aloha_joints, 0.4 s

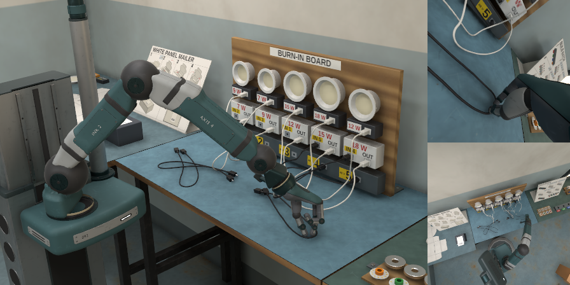R joints -37 36 96 9 -22, 566 386 16, 20 -14 -97, 57 82 0, 0, tips 19 39 125, 16 58 126, 6 44 74. Torso joints 473. Base. Camera 1330 -670 802, -67 64 -38, 71 71 -5
[-0.650, 0.626, 1.674, 0.160, -0.391, 0.00, 0.019, 0.039, 0.125, 0.016, 0.058, 0.126, 0.006, 0.044, 0.074, 0.473, 0.000, 0.000, 0.000]

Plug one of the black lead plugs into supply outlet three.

[-0.596, 0.688, 1.573, 0.198, -0.395, 0.00, 0.013, 0.038, 0.124, 0.016, 0.058, 0.125, 0.006, 0.044, 0.074, 0.473, 0.000, 0.000, 0.000]
